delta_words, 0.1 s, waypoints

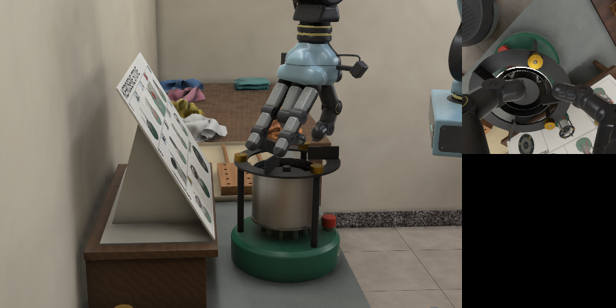R 139 303 1101, -2 100 -2, -67 -3 -75, 32, tips 0 -29 158, 30 123 158, 0 27 160, -30 121 160. Base. Camera 1369, 0 29 96, 100 0 0

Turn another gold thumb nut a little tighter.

R left 90 up 10 away 40 ccw 28 open 1t500499500i500502498m500501500r500503497 B500500500
